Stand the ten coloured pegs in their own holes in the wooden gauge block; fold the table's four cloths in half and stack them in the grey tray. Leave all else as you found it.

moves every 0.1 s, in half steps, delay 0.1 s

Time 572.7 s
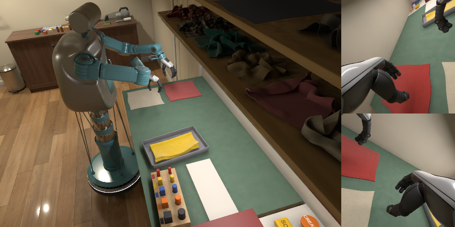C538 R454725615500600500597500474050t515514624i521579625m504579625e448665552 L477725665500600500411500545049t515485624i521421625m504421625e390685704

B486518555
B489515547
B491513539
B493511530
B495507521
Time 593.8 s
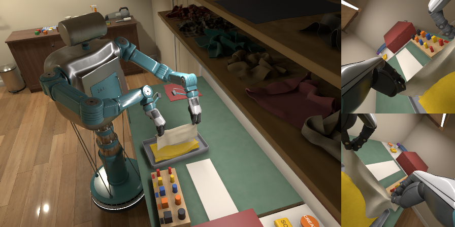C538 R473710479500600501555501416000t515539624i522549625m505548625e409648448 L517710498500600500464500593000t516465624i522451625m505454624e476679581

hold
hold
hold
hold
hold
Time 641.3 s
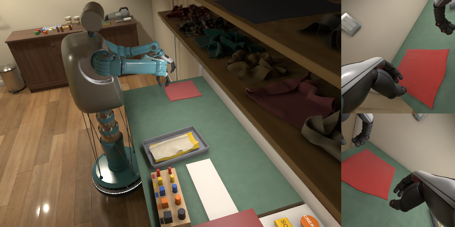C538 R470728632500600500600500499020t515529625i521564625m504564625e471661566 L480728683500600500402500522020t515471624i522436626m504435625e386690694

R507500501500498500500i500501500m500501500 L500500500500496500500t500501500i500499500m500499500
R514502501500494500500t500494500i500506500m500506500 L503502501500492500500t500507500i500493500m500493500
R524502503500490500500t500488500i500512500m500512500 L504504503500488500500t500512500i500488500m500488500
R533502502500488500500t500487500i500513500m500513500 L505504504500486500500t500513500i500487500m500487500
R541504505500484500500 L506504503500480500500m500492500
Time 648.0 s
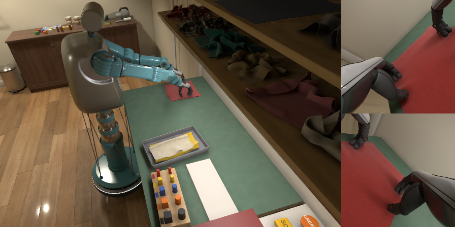C538 R509758640500600500594500534038t515519625i521571626m504572625e463674571 L497758687501600500403501476035t515480625i521430626m504430626e405688674

Rt500506500i500494500m500495500 Lt500494500i500507500m500506500
Rt501506500i500494500m500495500 Lt500494499i500507499m500506499
Rt501507500i500494500m500495500 Lt500493499i500508499m500506499
Rt500507500i500493500m500494500 Li500507500m500506500
Rt500508499i500493499m500494499 Lt500496500i500506500m500505500
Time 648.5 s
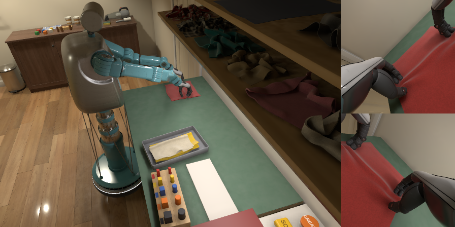C538 R509758640500600500594500534026t515523625i521564626m504565626e463674571 L497758687501600500403501476019t515472624i521439626m504438625e405688674

Rt500508499i500492499m500494500 Lt500496500i500507499m500505500
Rt500508499i500493499m500495500 Lt500496500i500508499m500506500
Ri500494500m500495500 Lt500495500i500507499m500506500
Rt500506500i500494500m500495500 Lt500494500i500501500m500506500
Rt500507500i500494500m500495500 Lt500493499i500500499m500507499
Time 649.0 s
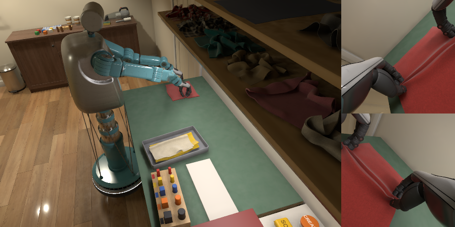C538 R509758640500600500594500534010t515531625i521555626m504557625e463674571 L497757687501600500403501476008t516469625i521446626m504446626e405688674

R499506498t500508499i500492498m500494500 Lt500492498i499507498m501503498
Rt500503499i500497499m500494500 Lt501483494i499515495m501505497
Rm500493499 Lt502474490i498521492m501507495
Rt501516496i499491497m500496497 Lt503472488i498521491m501509495
Rt502526492i498486494m501494496
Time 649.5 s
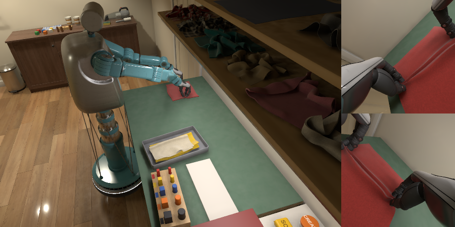C538 R509758640500600500594500534006t515530626i521550626m504551627e463674571 L497757687501600500403501476002t515466625i522448626m504450625e405688674

Rt504534487i498481491m501492495
hold
Rt503533487i497482491 Lt503472489
hold
hold
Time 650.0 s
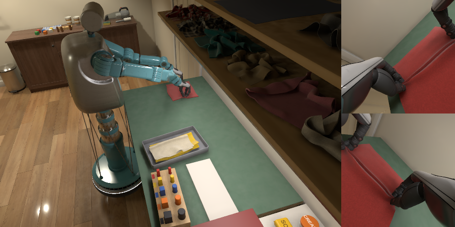C538 R509758640500600500594500534002t515534625i521551626m504550625e463674571 L497757687501600500403501476002t515466625i520448626m506451625e405688674

hold
hold
Li499521491
hold
hold
L496510502t503471488i499520491m499509496
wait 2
Lt503470488m499509495
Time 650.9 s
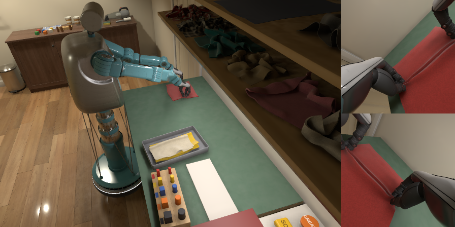C538 R509758640500600500594500534002t515534625i521551626m504550625e463674571 L497757687501600500403501476002t516467625i521449626m507451625e405688674

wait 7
Rt503527489i498484493m500495496 Lt502474490i498516493m498507496
Rt501510496i500501499m500508500 L496508500t501491496i500499499m498493500
R501506497t500489499i500522501m500520500 Lt499511499i500480500m498476501
Rt500481500i499526500m500524501 Lt499519500i498475500m499474500
Rt500479500i498522499m500521500 Lt499521500i498480498m500480499
Rt500483499i498520498m500517499 Lt500514500i497482498m500484499
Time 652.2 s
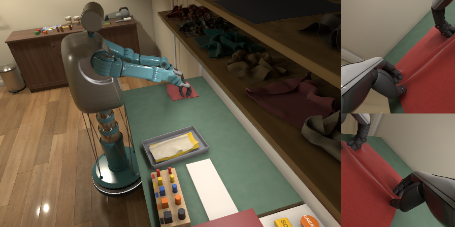C538 R509758640500600500594500534025t515526625i522566626m504567625e463674571 L497758687501600500403501476026t515474624i522434626m504433625e405688674

Rt500488499i499514498m500512499 Lt500508500i498487498m500489500
R502502499t500492498i500510498m500508499 Lt500505500i499490499m500492500
Rt500495499i500504499m500504500 Li500497500
Rt500508500i501496501m500500501 Lt500498500i501502501m500496500
Rt501520499i501487501m500495500 Lt501489499i501509501m500502500
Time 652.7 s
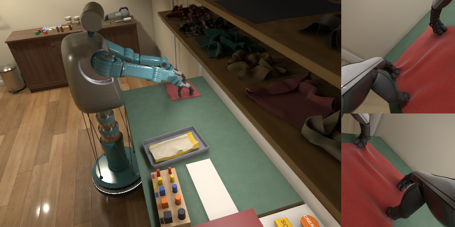C538 R509758640500600500594500534061t515509623i520587623m504585624e463674571 L497758687500600500403500476057t515487624i520414624m504416624e405688674

Rt502529497i500481500m500491500 Lt501480497i501514500m500507500
Rt502525495i500484499m500491499 Lt502473494i500518498m500510499
Rt501514497i500490499m500492500 Lt501482496i500512498m500508499
Rt499502500i500496500m500494500 Lt500494500i500505500m500506500
Rt499495503i500500501 Lt499504502i500500501
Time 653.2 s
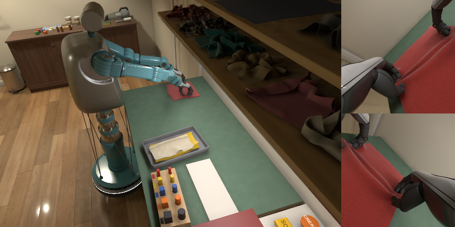C538 R509758640500600500594500534016t517540620i521567624m504575624e463674571 L497758687500600500403500476018t517462620i521433623m504425623e405688674

Rt499494503i500501501 Lt499506503i500499501m500502501
Rt499495502 Lt499505502m500502501
Ri500502501m500499501 Lt499504502i500498501
Rt499497501 Lt500503501
Rt500497501 Lt500503501
Rm500499500
Rt500498501
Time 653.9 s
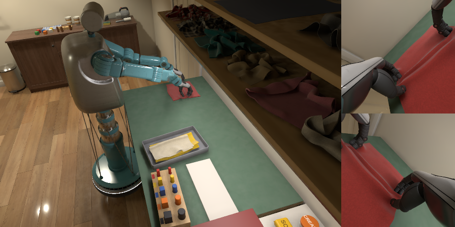C538 R509758640500600500594500534023t515531624i521567625m504571625e463674571 L497758687501600500403501476024t515469624i521431625m504429625e405688674

Rt500498501 Lt500502500
Ri500502500
Ri500501500 Li500499500
hold
hold
Lt500502501
Rt500498500i500501500
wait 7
L500500500
R500500500
L500498500
R500498500
hold
hold
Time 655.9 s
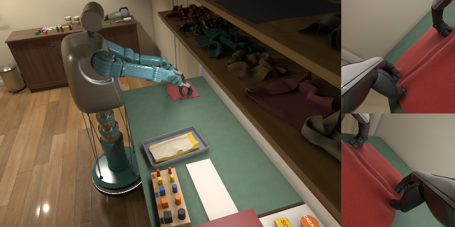C538 R509758640500600500594500534024t515530624i521568625m504571625e463674571 L497757687500600500403500476026t515471624i521431625m504429625e404688674

hold
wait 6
R500490500m500499500 L500490500
R500480500t500498500 L500480500t500502500m500501500
R500476500t500496500m500498500 L498476501t500503500i500501500m500502500
R500476500e512480493 L498476501t500503500m500502500
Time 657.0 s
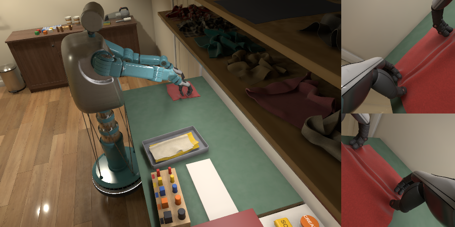C538 R509755640500600500594500534026t515529624i521569625m504570625e465673570 L497755687500600500403500476027t515472624i521431625m504430625e404689675

R499476498e512478493 L500476500
R500478500 L500478500
R500488500 L500486500
R500496500
Li500500501
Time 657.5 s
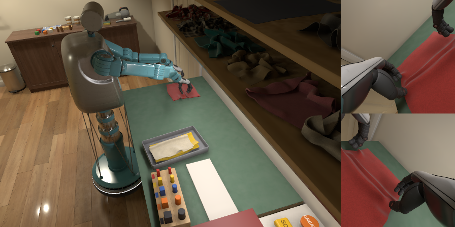C538 R509750640500600500594500534028t515526624i521569625m504569625e467669568 L497750687500600500403500476028t515475624i521432625m504431625e402689677

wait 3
R498500501t500501500i500499500m500498500 L500502500t500497500i500504500m500502501
R497502504500502500500t500504500i500497500m500496500 Lt500495500i500506500m500504501
R494502506i500496500m500496500 L497502499500502500500t500495500m500505500
R490504507500502500500i500496500m500496500 L496504500t500497499i500504499m500502499
R487504509500504500500t500499500i500501500m500501500 L496506500t501491498i500507498m500503499
